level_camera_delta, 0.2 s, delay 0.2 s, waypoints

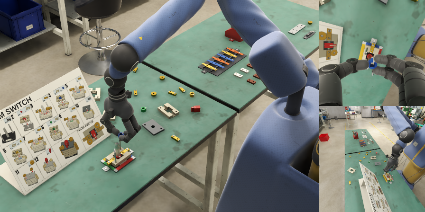R -143 1122 1253, 1 100 0, 87 -1 -50, 10, tips 0 -18 158, 15 14 160, -15 14 160. Base. Camera 1236, 0 62 79, 100 0 0

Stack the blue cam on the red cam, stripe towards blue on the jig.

R483511488500501501490t500504498i500496498m500495497 B500500500
